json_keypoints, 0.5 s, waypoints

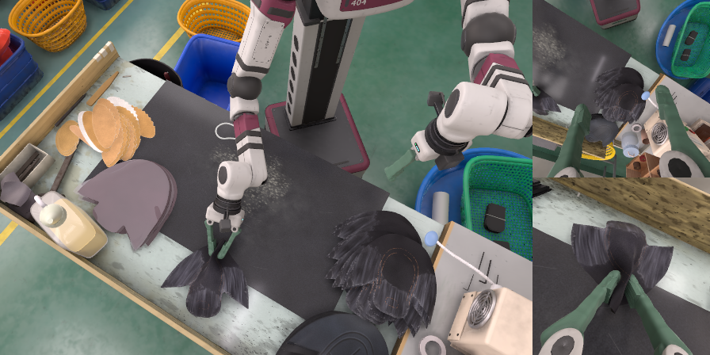R 521 -499 23, 67 -40 -63, -52 -86 0, 6. L 520 -61 309, 0 0 -100, 0 100 0, 100. Camera 737 -431 993, -36 10 -93, 25 97 0
{"right": {"points": [440.8, -451.5, 98.1, 527.7, -488.3, 22.9, 514.2, -510.7, 22.7]}, "left": {"points": [519.5, -60.1, 428.7, 519.9, -0.6, 308.4, 519.9, -120.6, 308.9]}}

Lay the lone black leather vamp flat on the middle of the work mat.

{"right": {"points": [416.9, -442.7, 119.7, 501.6, -479.5, 42.0, 488.7, -500.4, 41.8]}, "left": {"points": [523.2, -63.9, 426.6, 523.2, -4.0, 306.6, 523.2, -124.0, 306.7]}}
